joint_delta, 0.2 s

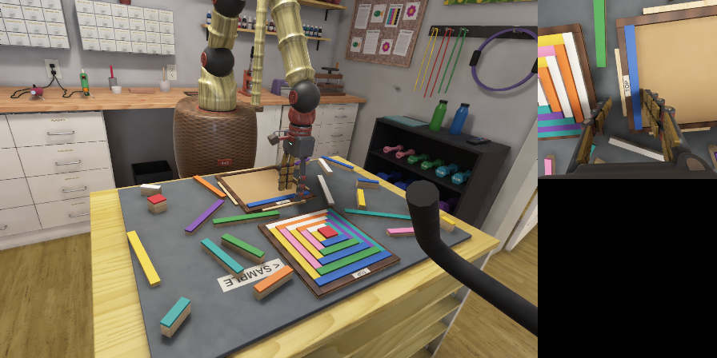R joints -13 22 35 90 0 32 -83, 574 127 922, 1 0 -100, -99 -11 -1, 65. Torso joints 306. Base. Camera 1253 -233 1322, -83 34 -44, 34 94 9

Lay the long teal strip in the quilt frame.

R461543476445498537600500 B500500500
